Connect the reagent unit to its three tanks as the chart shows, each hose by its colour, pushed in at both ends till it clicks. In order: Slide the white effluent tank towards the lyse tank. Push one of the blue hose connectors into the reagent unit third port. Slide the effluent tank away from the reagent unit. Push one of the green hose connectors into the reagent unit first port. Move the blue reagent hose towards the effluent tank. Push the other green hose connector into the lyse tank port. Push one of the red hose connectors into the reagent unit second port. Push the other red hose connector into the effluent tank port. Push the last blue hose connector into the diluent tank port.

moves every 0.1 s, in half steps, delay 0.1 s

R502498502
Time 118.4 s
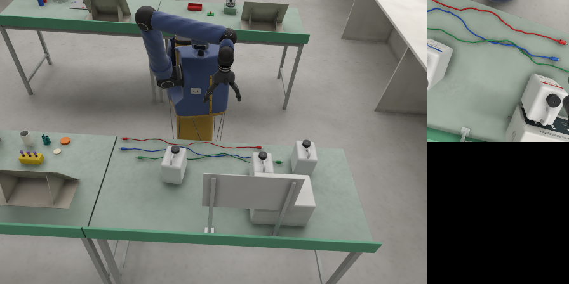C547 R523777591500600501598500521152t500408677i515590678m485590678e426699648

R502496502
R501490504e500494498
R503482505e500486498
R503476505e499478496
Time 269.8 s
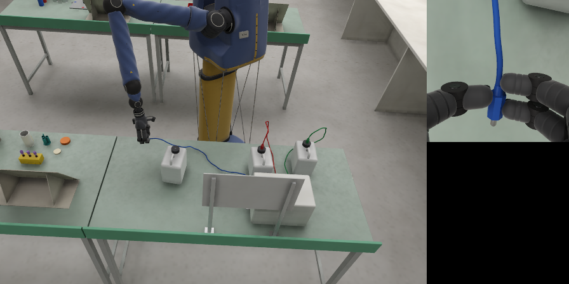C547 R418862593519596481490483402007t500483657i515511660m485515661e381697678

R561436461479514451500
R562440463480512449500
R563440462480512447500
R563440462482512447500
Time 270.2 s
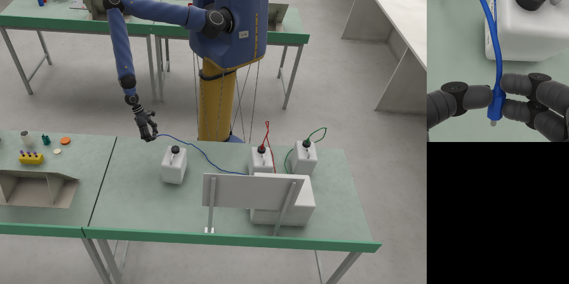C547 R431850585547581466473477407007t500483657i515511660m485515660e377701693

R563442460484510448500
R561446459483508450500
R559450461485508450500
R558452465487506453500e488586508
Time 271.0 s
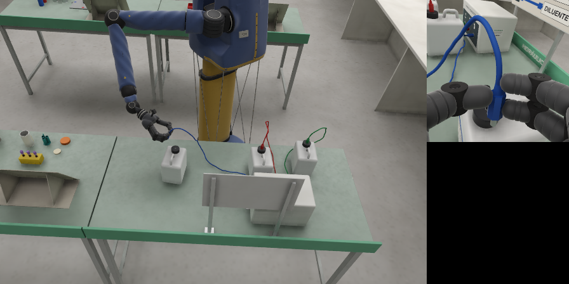C547 R455829569581530449451487414007t500483657i515511660m485515660e371730704

R537518477494502470500e506596471
R528534483494500478500
R516538491496500487500t500515492i500487493m500485492
R509530498
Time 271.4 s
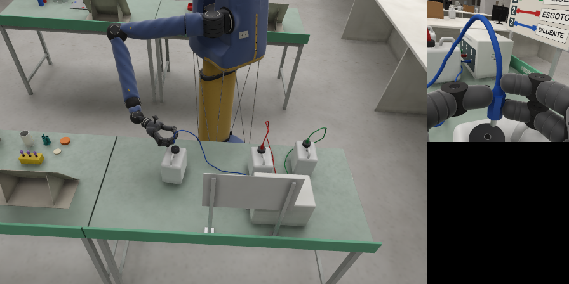C547 R461833564585512448449493415007t500483657i515511660m485515661e372748699

Rt500513493i500488494m500487493
Rt500514492i500487493m500486492
Rt500514493i500488494m500487493
R502498502
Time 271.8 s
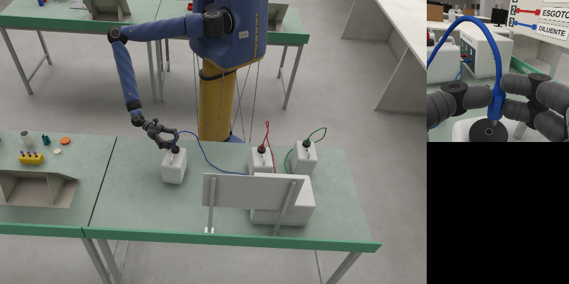C547 R462836564585511448448494415007t500483658i515511660m485515661e373752698

hold
hold
R502500498
hold
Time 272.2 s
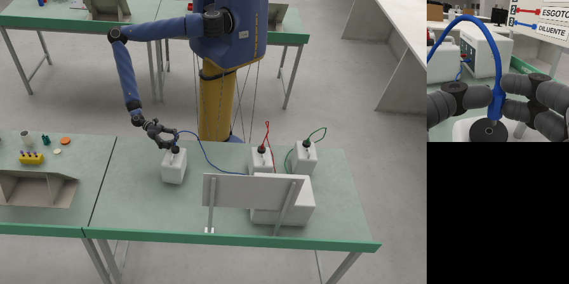C547 R462836564585511448448494415007t500483658i515511660m485515661e373752698

hold
hold
hold
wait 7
R505504503497500495500e504540511
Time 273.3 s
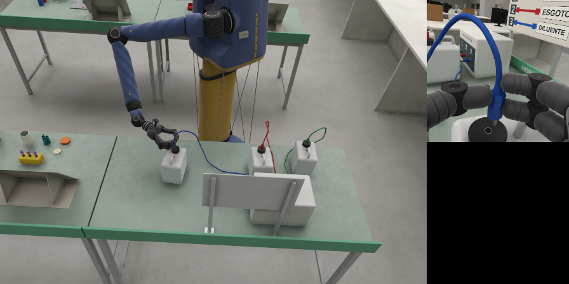C547 R462837564585511448448494415008t500483658i515512660m485515661e373752697

R509510506494500491500e508568520
R507512505496500491500e509564518
R504508503e506540511
R502504500e504528509
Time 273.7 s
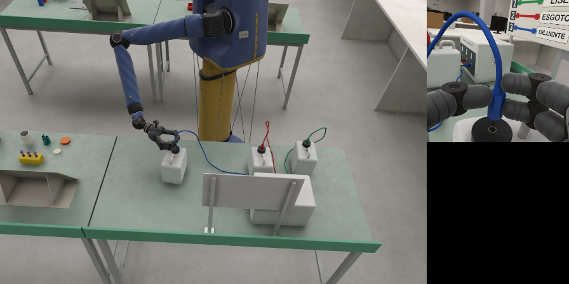C547 R463839565585505448448494415008t500483658i515512660m485515661e374761701

R502502500e504526509
hold
hold
hold
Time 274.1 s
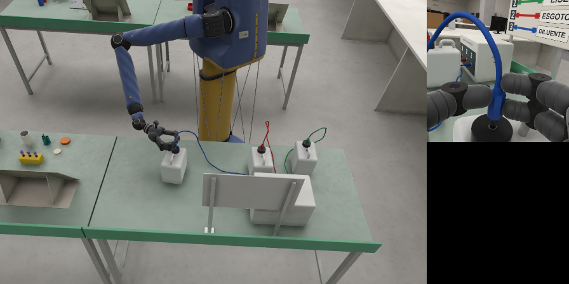C547 R463840565585505448448494415008t500483658i515512660m485515661e374765703

hold
hold
R504496501
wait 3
R502498502
R502502502
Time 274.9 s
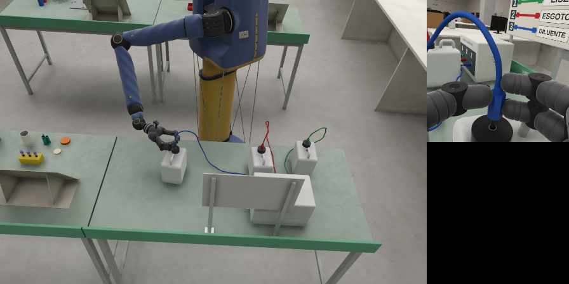C547 R463839565585505448448494415008t500483658i515512660m485515661e374765703

R502504502
R504506501
R504508501502500502500e504516499
R502512500e505524503
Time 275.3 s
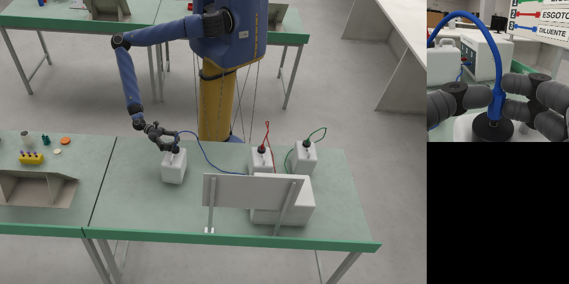C547 R463841565585505448448494415008t500483658i515512660m485515661e374766703

R502514502t500515492i500487493m500486493e507530505
R502516502t500516490i500485491m500484491e507532505
R502516500t500518489i500484490m500482490e507532505
R502520500t500519489i500483490e509536508
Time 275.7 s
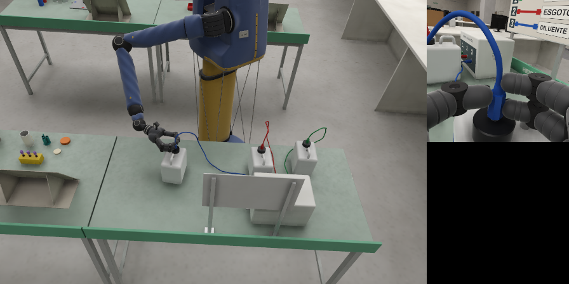C547 R463843565585506448448494415007t500483657i515512660m485515661e375769705

R502522500e509536506
R502518500e509532506
Re505520503
R502512500
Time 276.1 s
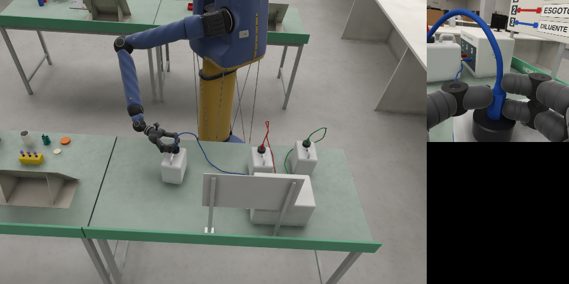C547 R463844565585506448448494415007t500484657i515512660m485515661e376774707

R502506500
R502502500
R502500500
hold
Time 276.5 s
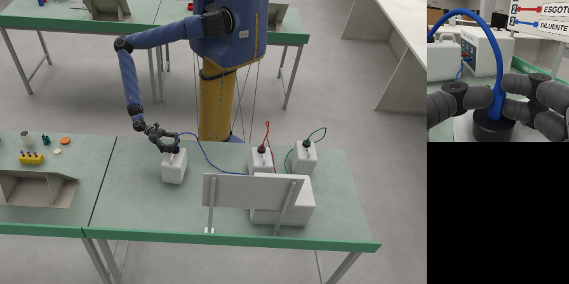C547 R463844565585507448448494415007t500484657i515512660m485515661e376774707

hold
R504498501500500500500
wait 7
Rt500518490i500484491
Rt500508494i500494495m500492494
R502500500t500492500i500511499m500508498
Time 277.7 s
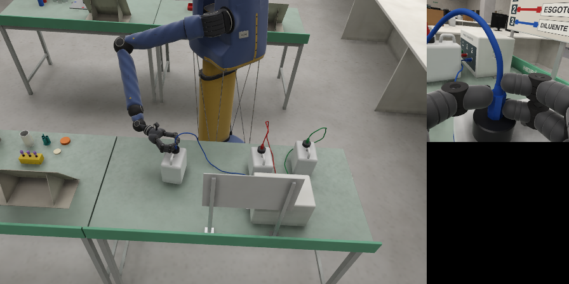C547 R463844565585507448448494415008t500484657i515512660m485515661e376774708

R502500500498500500500t500482501i500522500m500518499
Rt500480502i500521500m500517499
Rm500513501
Rt500495501i500505500
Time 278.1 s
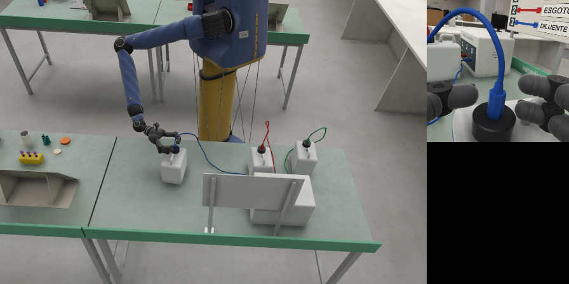C547 R463844565585506448448494415046t500464659i515533660m485532660e376774708

hold
Rt500501500
hold
R502496502
hold
R500494502
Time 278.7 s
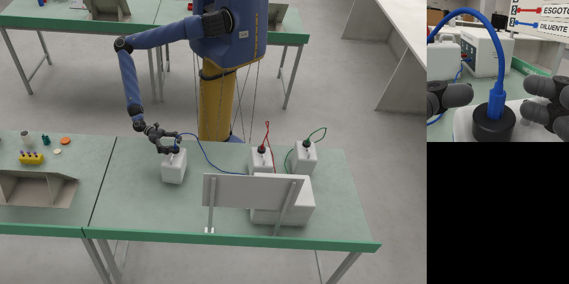C547 R463844565585506448448494415048t500464659i515534660m485535660e376774708

R490494508
R474490519
R448486537
R427478551
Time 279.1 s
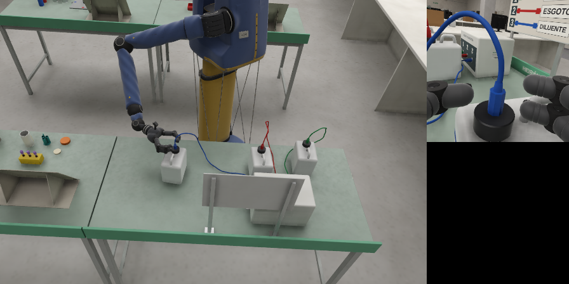C547 R460843566585506448448494415048t500464659i515534660m485535660e376773710

R420464564
R424450566
R443442562
R459442551500500498500
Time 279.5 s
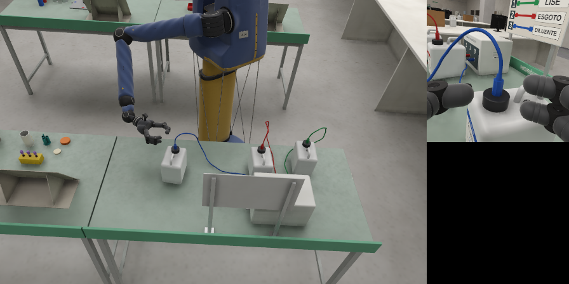C547 R442835580585507447448494415048t500464659i515534660m485535660e374762728

R472454537
R477472524
R487486512e500496502
hold
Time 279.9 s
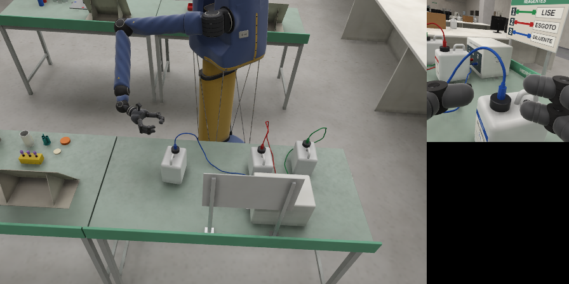C547 R436827587585506447447494415048t500464659i515534660m485535660e374758734

hold
hold
hold
hold
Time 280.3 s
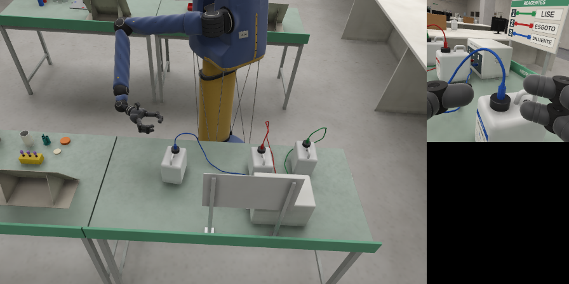C547 R435827587585506447448494415048t500464659i515534660m485535660e374757735

R506498499
hold
hold
hold
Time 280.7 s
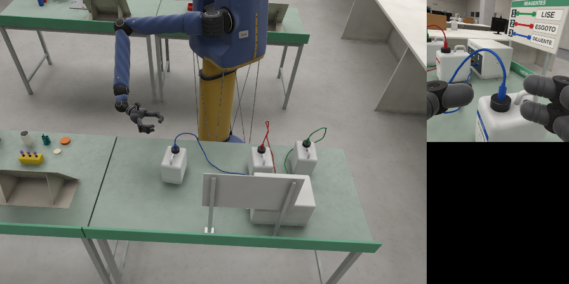C547 R436827587585506447448494415048t500464659i515534660m485535660e374757735

hold
hold
hold
hold
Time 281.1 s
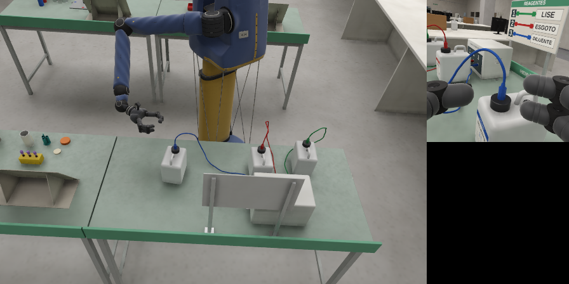C547 R436827587585506447448494415048t500464659i515534660m485535660e374757734

hold
hold
hold
hold
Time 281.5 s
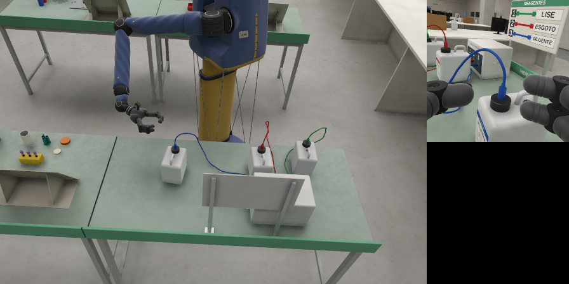C547 R436827587585506447448494415048t500464659i515534660m485535660e374757734

done
